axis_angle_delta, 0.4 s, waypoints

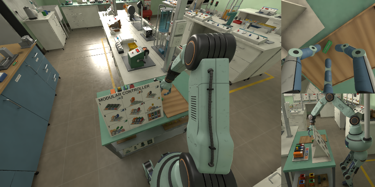R 483 -167 87, 7 15 -99, 43 -90 -10, 42, tips 0 -29 146, 25 14 147, -25 15 147. Base. Camera 44 184 728, 60 -22 -77, -35 -94 0

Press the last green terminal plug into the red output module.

position: -0.3 -0.1 -1.8; rotation: -0.85 0.48 0.20 0.5; thumb: 0.0 0.0 0.0; index: 0.0 0.0 0.0; middle: 0.1 0.0 0.0
base: 0.0 0.0 0.0
